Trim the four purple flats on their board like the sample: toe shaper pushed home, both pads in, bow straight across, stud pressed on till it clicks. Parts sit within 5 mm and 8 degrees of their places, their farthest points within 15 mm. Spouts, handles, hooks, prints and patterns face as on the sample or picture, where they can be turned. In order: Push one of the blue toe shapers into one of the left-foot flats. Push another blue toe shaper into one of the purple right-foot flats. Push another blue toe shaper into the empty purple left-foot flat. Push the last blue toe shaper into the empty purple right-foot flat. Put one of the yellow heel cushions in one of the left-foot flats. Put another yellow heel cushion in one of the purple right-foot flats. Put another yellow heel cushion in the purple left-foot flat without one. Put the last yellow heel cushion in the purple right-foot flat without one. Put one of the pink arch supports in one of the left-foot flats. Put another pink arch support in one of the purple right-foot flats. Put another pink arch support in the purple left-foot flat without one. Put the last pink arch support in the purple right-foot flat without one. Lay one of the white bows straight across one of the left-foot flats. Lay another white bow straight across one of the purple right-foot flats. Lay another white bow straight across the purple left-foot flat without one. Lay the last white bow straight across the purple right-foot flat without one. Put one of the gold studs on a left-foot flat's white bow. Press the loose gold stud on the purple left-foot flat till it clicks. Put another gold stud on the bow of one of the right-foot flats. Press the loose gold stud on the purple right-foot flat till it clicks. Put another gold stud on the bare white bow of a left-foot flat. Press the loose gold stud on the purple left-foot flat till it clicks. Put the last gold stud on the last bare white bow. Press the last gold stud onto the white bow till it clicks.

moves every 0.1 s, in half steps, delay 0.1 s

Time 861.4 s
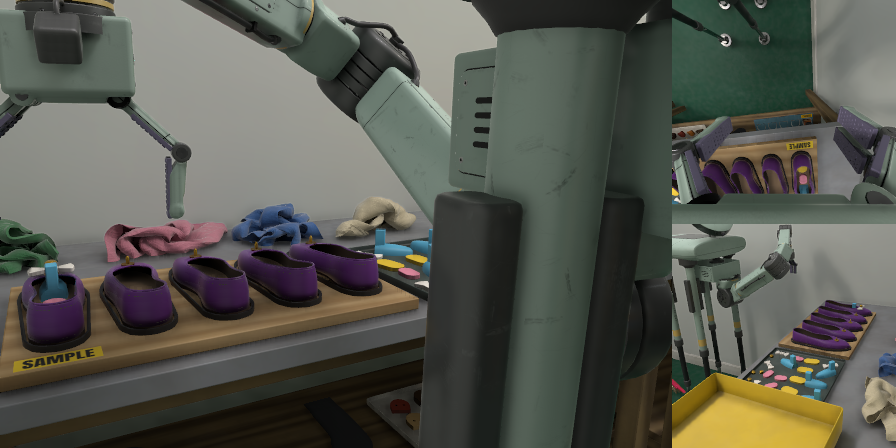C511 R454522353500600500407500464120e510490417

hold
B501498501
B505493503
B511485506
B517477510
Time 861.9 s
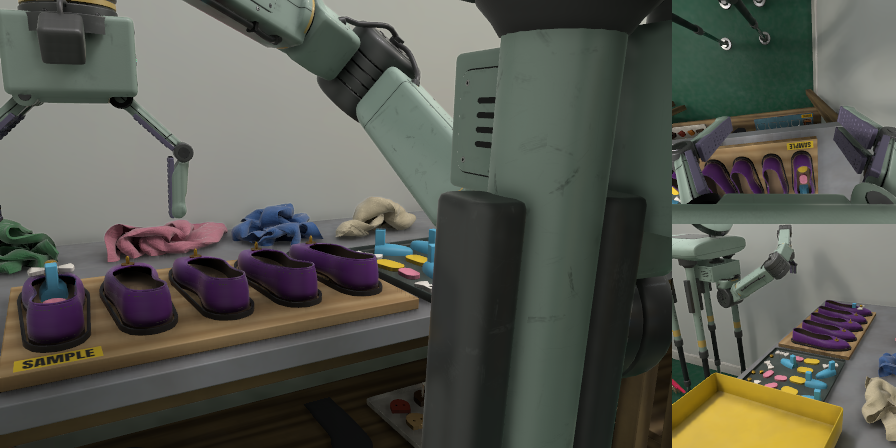C511 R455522354500600500407500463120e511490419

B521470513
B524466515
B528462516
B530460517
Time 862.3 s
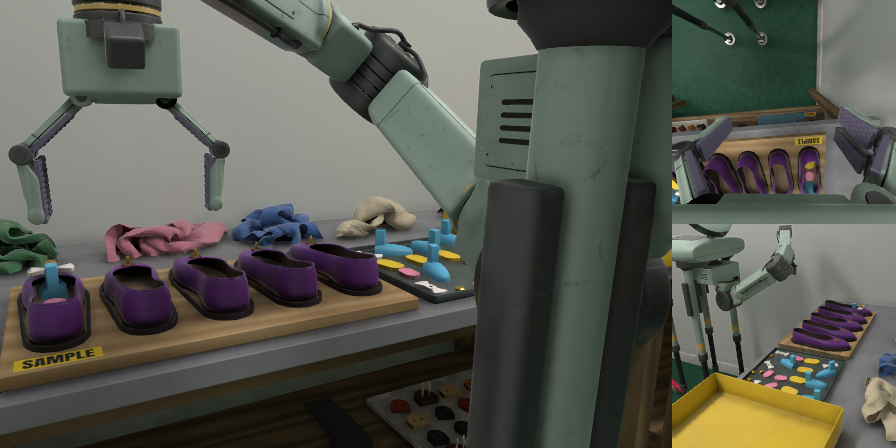C511 R462522364500600500409500459120e515490431

B530459518
B529460518
B528461517
B525466515
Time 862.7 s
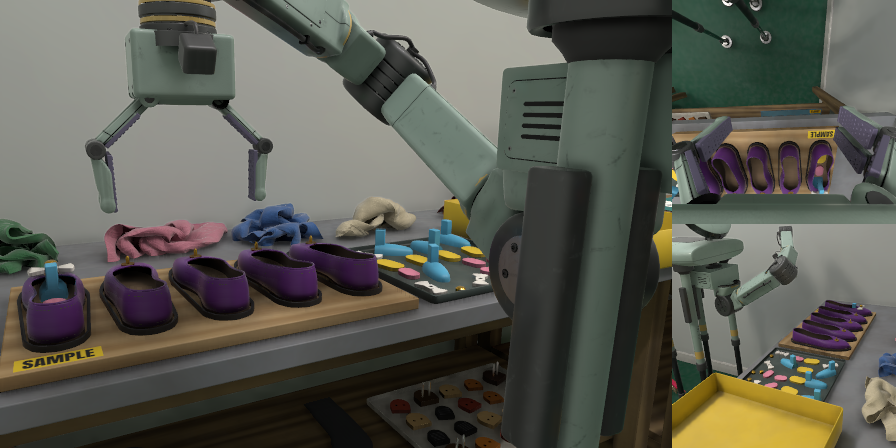C511 R469522377500600500411500455120e519490446

B521471513
B517476510
B512483507
B507491504
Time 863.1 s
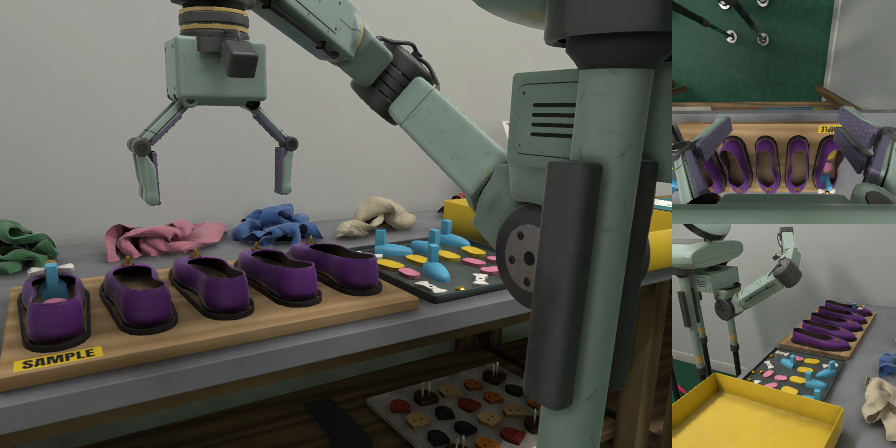C511 R474522385500600500412500452120e521490456

hold
hold
hold
hold
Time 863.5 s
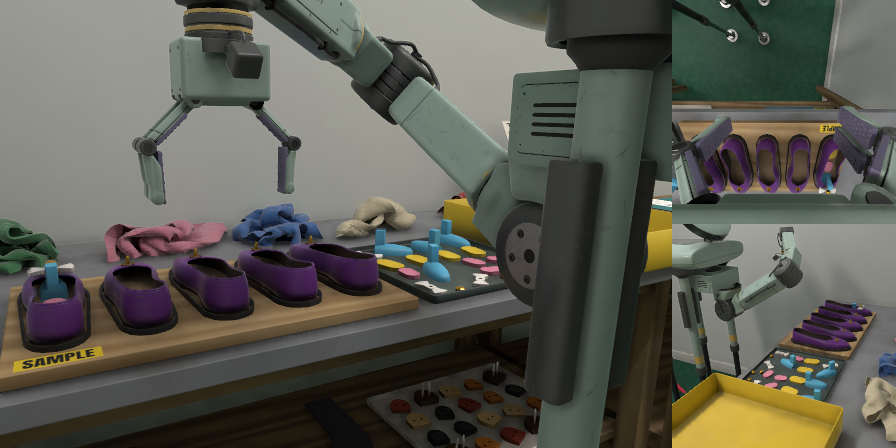C511 R474522385500600500412500452120e521490456

hold
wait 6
R500486500
R502472504500500500460
R509472513500502500460
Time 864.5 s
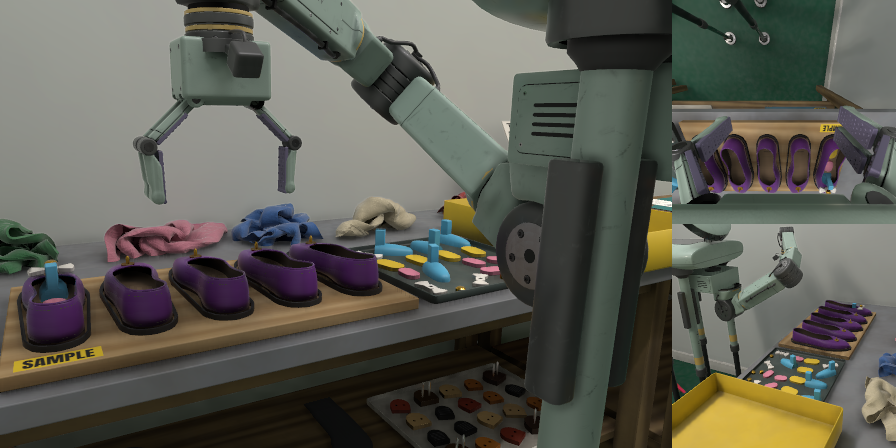C511 R474520385500600500412500452120e521489456

R521484528500502500460
R535500553500504500460
R547514574500506500460
R556524585500508500460
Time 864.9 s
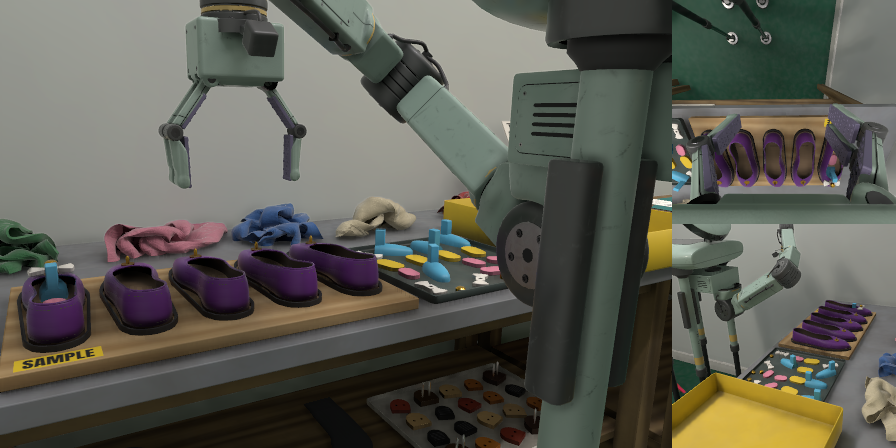C511 R479518393500600500411499454095e530492462

R559526589500508498460e587542554
R559526589500508498460e608526542
R561526589502508498460e629510530
R563526592502508500467e636506517
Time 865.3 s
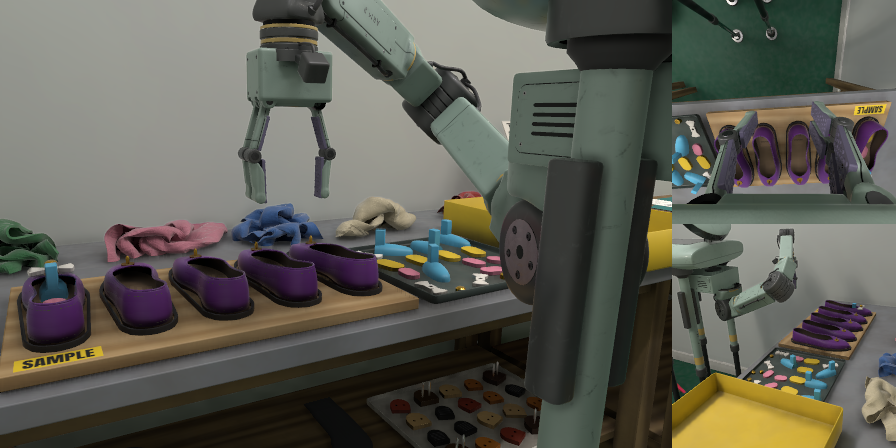C511 R491523411500600499409499459058e552499472

R561526591502508500500e635508507
R559526591500508498500e636508497
R559526589500508498500e625508486
R559524589502508500500e622506474
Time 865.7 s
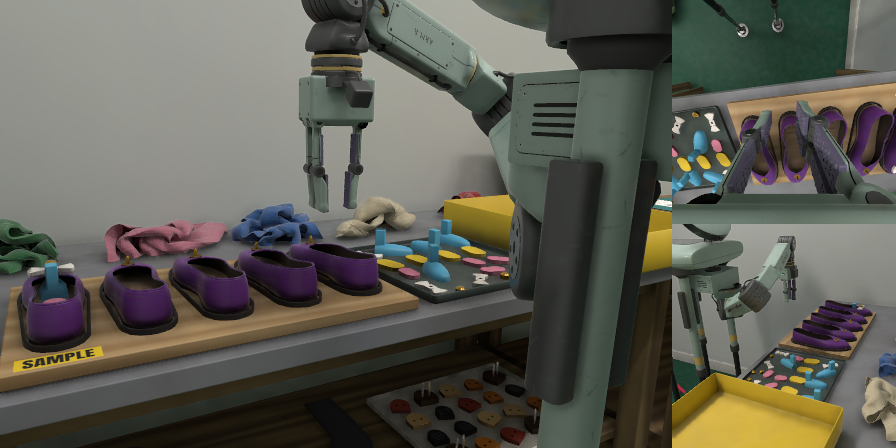C511 R503528430500600499407499464030e580501471

R561526591502508500500e617504465
R561526591500508498500e605508464
R561526591500508498500e593508461
R559526591502508500500e581510460
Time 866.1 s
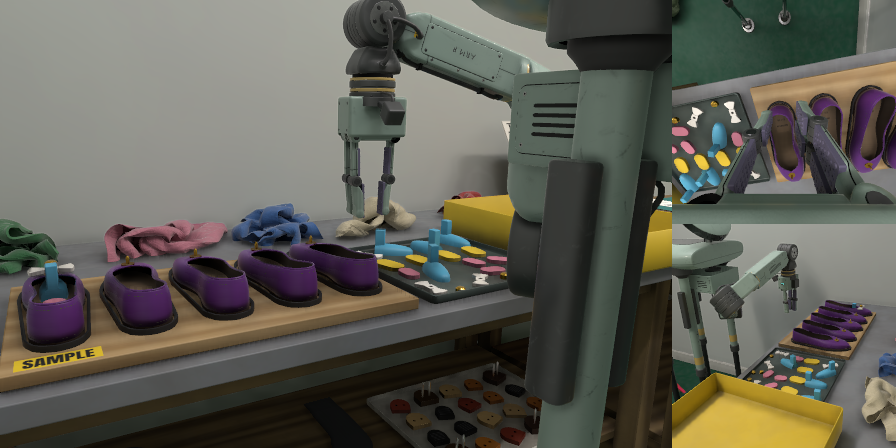C511 R516534448500600499405500470030e602503464

R561526591502508500500e574506457
R559524589502508500500e563504460
R559524591502508500500e553508465
R559524591502508500500e545500464
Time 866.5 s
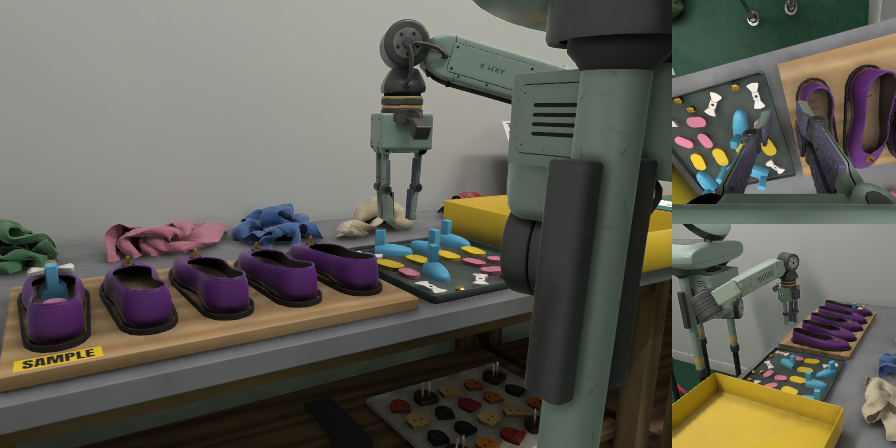C511 R528539467500600499403500475030e616505456

R559526591502508500500e535500469
R559524589502508500500
R556526587502508500500
R545530572502506498500
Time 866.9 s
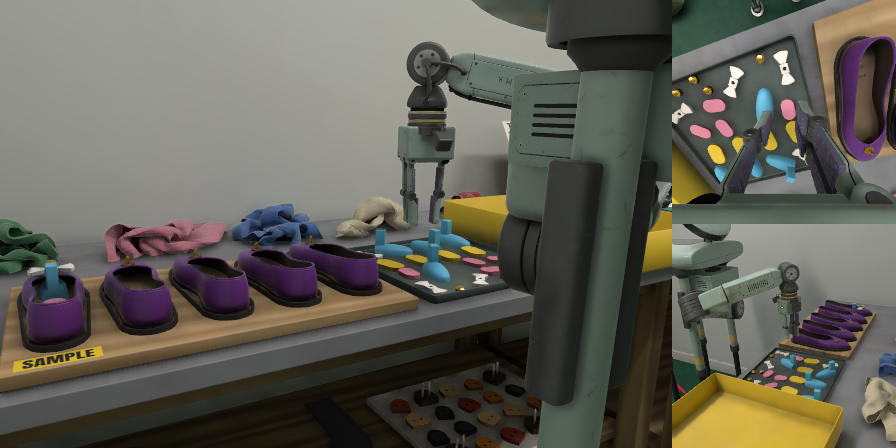C511 R541544485499600499402499481030e622508452

R531536555502504498500e508506495
R515538535e505486489
R504532518502502500500e503488492
R499520506e502498498
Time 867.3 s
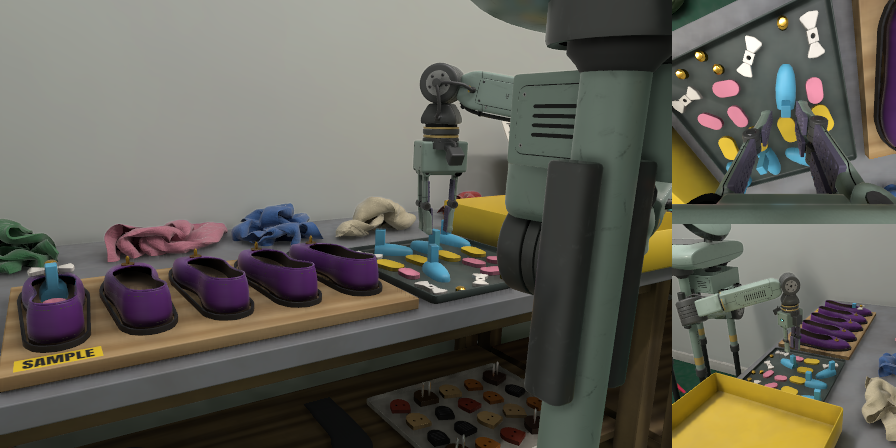C511 R547552496500600500401500483030e623507450

hold
hold
hold
hold
R496506500
